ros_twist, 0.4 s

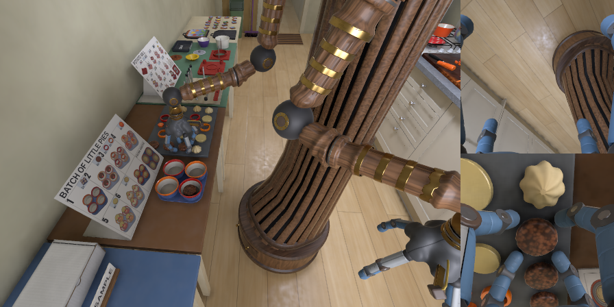R 526 -256 32, 0 0 -100, 97 25 0, 69, tips 0 -45 179, 44 0 178, 0 44 178, -44 0 179. L 110 589 223, 0 0 -100, 97 -25 0, 195, tips 0 110 179, 110 0 179, 0 -110 179, -110 0 179. Base. Camera 580 623 841, -23 -66 -72, -94 34 -1

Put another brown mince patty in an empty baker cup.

right_twist: {linear: {x: 0.000, y: 0.000, z: -0.001}, angular: {x: 0.00, y: 0.00, z: 0.00}}
right_gripper: {position: 0.056}
right_thumb: {thumb_x: 0.000, thumb_y: 0.020, thumb_z: 0.000}
right_index: {index_x: -0.015, index_y: 0.000, index_z: 0.000}
right_middle: {middle_x: 0.000, middle_y: -0.017, middle_z: 0.000}
right_ring: {ring_x: 0.016, ring_y: 0.000, ring_z: 0.000}
left_twist: {linear: {x: 0.000, y: 0.000, z: 0.000}, angular: {x: 0.00, y: 0.00, z: 0.00}}
left_gripper: {position: 0.195}
left_thumb: {thumb_x: 0.000, thumb_y: 0.000, thumb_z: 0.000}
left_index: {index_x: 0.000, index_y: 0.000, index_z: 0.000}
left_middle: {middle_x: 0.000, middle_y: 0.000, middle_z: 0.000}
left_ring: {ring_x: 0.000, ring_y: 0.000, ring_z: 0.000}
cmd_vel: {linear: {x: 0.000, y: 0.000}, angular: {z: 0.000}}
